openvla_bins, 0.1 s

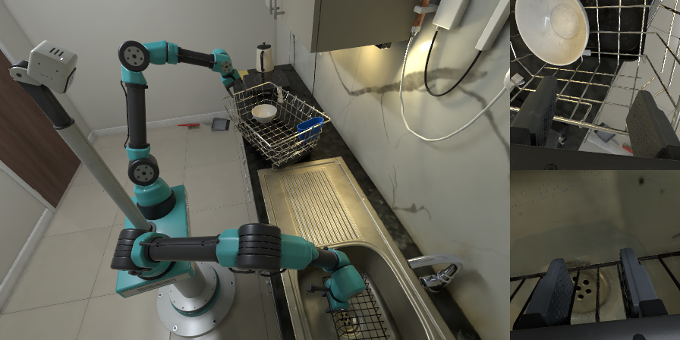R 280 502 900, -13 72 69, -6 -70 72, 45. L -94 -426 1280, 38 58 72, -88 47 9, 66. Camera 1737, -8 -71 -70

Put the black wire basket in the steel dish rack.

125 116 115 128 128 128 96 126 123 133 128 126 126 255
